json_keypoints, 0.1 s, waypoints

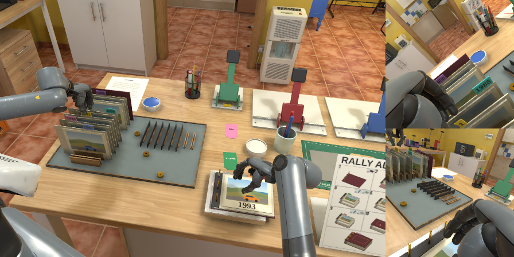R 615 -181 130, -25 38 -89, 68 73 12, 36, tips 16 21 123, 26 73 125, 6 74 125, -13 40 67. L 575 438 203, 6 3 -100, -94 -35 -7, 13, tips 16 -32 123, 25 -62 125, 6 -61 124, -13 -40 67. Base. Camera 12 -329 870, 66 37 -65, 50 -86 3
{"right": {"points": [645.1, -226.3, 236.6, 596.2, -201.1, 126.3, 634.1, -160.5, 133.0], "thumb": [16.4, 20.6, 123.4], "index": [25.9, 72.6, 125.0], "middle": [5.6, 73.5, 125.1], "ring": [-13.1, 40.0, 66.5]}, "left": {"points": [568.3, 434.3, 322.4, 560.1, 431.8, 201.6, 590.8, 443.2, 203.8], "thumb": [16.5, -32.3, 123.1], "index": [24.8, -61.8, 124.7], "middle": [5.6, -61.3, 124.4], "ring": [-13.1, -40.1, 66.7]}, "base": [0.0, 0.0, 0.000]}

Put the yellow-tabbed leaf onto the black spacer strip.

{"right": {"points": [644.4, -260.1, 236.5, 592.2, -217.8, 133.1, 641.0, -188.4, 136.2], "thumb": [16.5, 20.6, 123.3], "index": [26.3, 72.6, 124.9], "middle": [5.6, 73.6, 125.1], "ring": [-13.3, 40.1, 66.2]}, "left": {"points": [568.7, 432.4, 321.1, 560.3, 430.5, 200.2, 591.6, 442.0, 202.5], "thumb": [16.6, -32.0, 123.1], "index": [25.3, -61.8, 124.7], "ring": [-13.1, -39.9, 66.3]}, "base": [0.0, 0.0, -0.001]}
